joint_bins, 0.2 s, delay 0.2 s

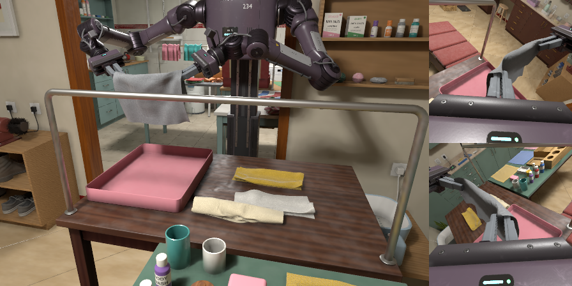R joints -14 64 26 99 -69 31 54, 475 -348 374, 45 77 -45, 75 -60 -28, 12. L joints 37 24 -50 115 -41 -35 79, 477 -134 378, 45 -77 -45, -75 -60 28, 2. Torso joints 889. Base. Camera 1380 200 510, -91 -22 -35, -24 97 0

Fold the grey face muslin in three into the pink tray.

163 135 73 104 130 140 121 14 120 127 127 111 129 147 124 4 128 128 128 128
